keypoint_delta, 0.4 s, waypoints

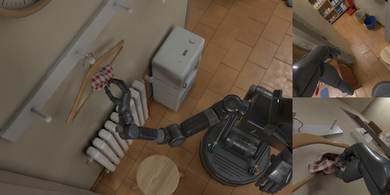R -212 1132 497, -74 -14 66, 64 -46 61, 20, tips 15 29 124, 21 65 125, 4 64 125, -12 65 122, -28 67 109. L 377 1054 121, 5 100 8, 52 -9 85, 96, tips 15 12 123, 21 -106 124, 4 -106 125, -13 -107 122, -28 -104 102. Camera 2447, -4 93 36, 100 5 0

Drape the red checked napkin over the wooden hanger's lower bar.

R499500500509495508494505493t500505500i500494500m500491500r500490500l500492500 L500500501501501499501500499
